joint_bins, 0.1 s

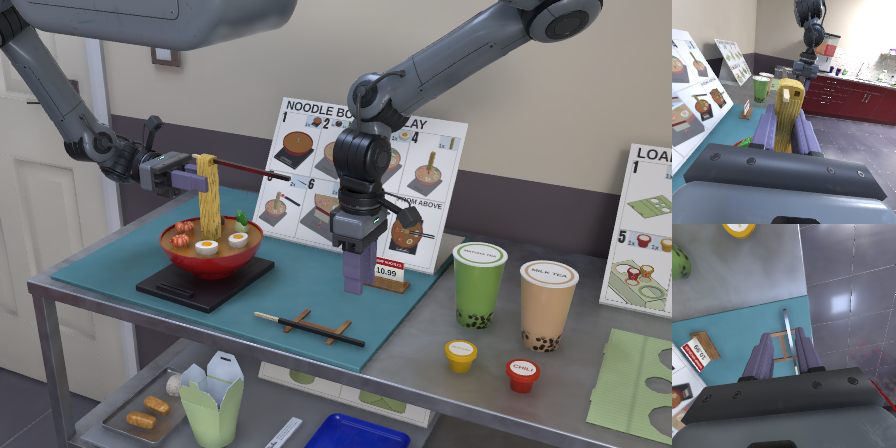R joints 71 23 -127 109 -52 -30 78, 272 -120 992, 0 0 -100, -100 -6 0, 32. L joints 31 54 -96 68 21 75 -134, 341 240 1063, 3 -100 0, -100 -3 0, 24. Torso joints 717. Base. Camera -658 -633 1556, 78 47 -40, 52 -86 1

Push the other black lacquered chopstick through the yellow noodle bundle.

121 128 129 119 133 128 119 87 129 129 128 129 128 128 128 0 127 128 128 128
